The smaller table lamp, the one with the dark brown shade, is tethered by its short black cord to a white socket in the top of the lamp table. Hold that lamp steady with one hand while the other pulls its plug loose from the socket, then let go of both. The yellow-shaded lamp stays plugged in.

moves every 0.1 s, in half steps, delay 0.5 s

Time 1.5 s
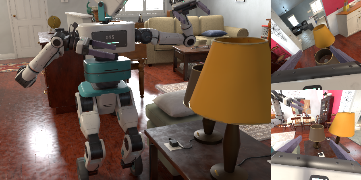C517 R477556584597525506503515401128e359590599 L581520625529535411407530481128e587560716

hold
R500504500 L500504500
R500514500e500514500 L500514500e500514500
R500526500e501528497 L500526500e500526500
R500538500e501538497 L500538500e500536500
R500546500e499544503 L500546500e500546500
R500552500e498548507 L500552500e497554499
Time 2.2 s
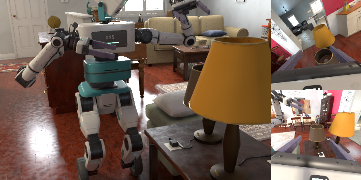C517 R477557584597525506503515401128e359590599 L581520625529535411407530481128e587560717

R500548500e498544505 L500546500e500548500
R500542500e500540500 L500542500e500540500
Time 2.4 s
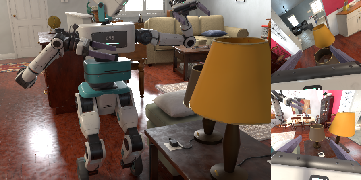C517 R477559584597525506503515401128e359591600 L581523625529535411407530481128e587562717

R500540500e501540497 L500540500e500538500
R500542500e500542500 L500542500e500542500
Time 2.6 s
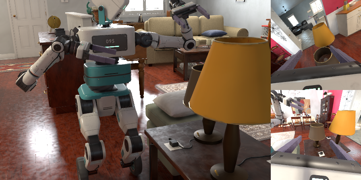C517 R477563584597525506503515401128e359595599 L581527625529535411407530481128e587566717

R500542500e500542500 L500542500e500542500
R500540500e500540500 L500540500e500540500
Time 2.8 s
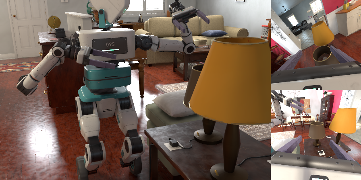C517 R477569584597525506503515401128e359601600 L581533625529535411407530482128e586572716

R500538500e499538498 L500538500e500538500
R500540500e500540500 L500540500e500540500
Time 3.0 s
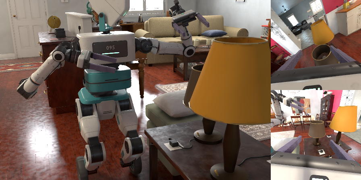C517 R477574584597525506503515401128e359605600 L581538625529535411407530481128e586576717

R500538500e502540499 L500538500e500538500
R500536500e502538499 L500536500e500536500
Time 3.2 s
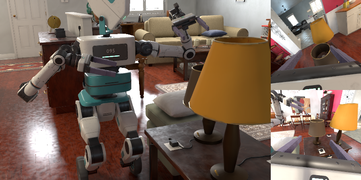C517 R477579584597525506503515401128e359610600 L581543625529535411407530481128e586581717

R500534500e501536497 L500534500e500534500
R500526500e502532493 L500526500e502524499
